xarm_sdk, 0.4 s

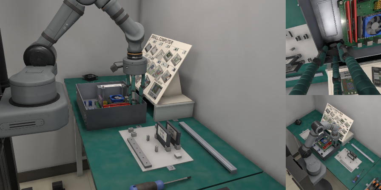R 454 114 90, 4 1 -100, -50 87 -2, 37. Base. Camera 105 -798 491, 37 86 -35, 93 -37 5
arm.set_servo_cartesian([453.9, 114.3, 90.3, -179.1, 2.4, -150.1])
arm.set_gripper_position(245)
base.move(0.0, 0.0, 0.0)

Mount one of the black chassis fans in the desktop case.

arm.set_servo_cartesian([453.2, 113.6, 88.2, -179.1, 2.4, -150.1])
arm.set_gripper_position(345)
base.move(0.0, 0.2, 0.0)
